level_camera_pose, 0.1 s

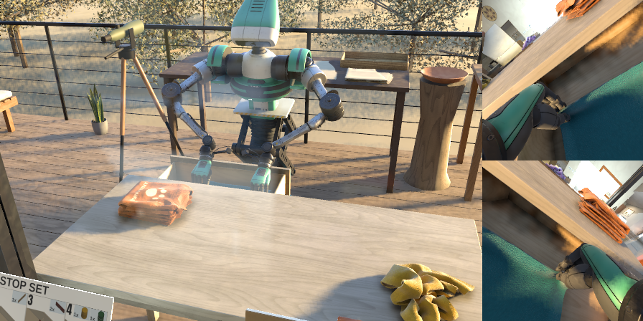R -194 1018 1748, -1 98 -19, -31 -19 -93, 0, tips 15 44 124, 22 54 127, 3 47 125, -12 47 122, -27 49 110. L 24 1025 1683, -10 98 -14, 31 16 94, 0, tips 15 -39 126, 21 -52 126, 6 -52 128, -13 -47 122, -27 -49 109. Base. Camera 1733, -2 45 89, 100 4 0
R452755687499598481469481407000t500500500i500500500m500500500r500500500l500500500 L506756671490598486531516594000t500500500i500500500m500500500r500500500l500500500 B500500500

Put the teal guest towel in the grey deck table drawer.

R451756686499598481469481407000t506538476i496475488m502490494r500501500 L506757670490598486531517594000t506455474i498524488m499517491
